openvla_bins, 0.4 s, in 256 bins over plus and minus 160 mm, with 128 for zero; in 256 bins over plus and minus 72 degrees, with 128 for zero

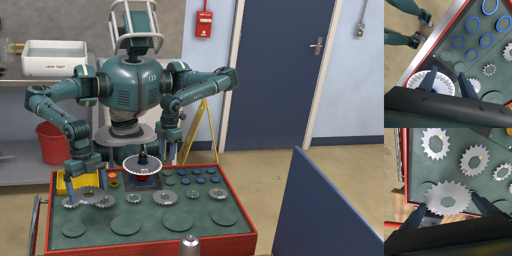R -334 208 1406, 10 96 25, 69 -25 68, 107. L -96 99 1684, -9 90 43, 66 37 -65, 51. Base. Camera 1898, 9 -90 -43

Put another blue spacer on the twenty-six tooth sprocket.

163 77 167 129 117 122 227 192 130 157 131 106 117 119 128 128 128
